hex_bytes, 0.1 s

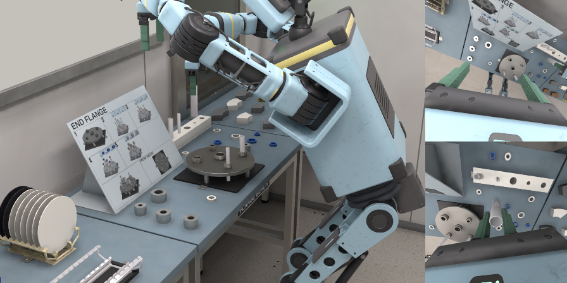R -71 691 2203, -1 100 0, 11 0 99, 24. L -174 427 1833, 0 100 0, 26 0 97, 110. Base. Camera 908, 0 37 93, 100 1 0

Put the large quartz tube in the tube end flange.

7726F28028087E87FFD09800800800800800800000800800800
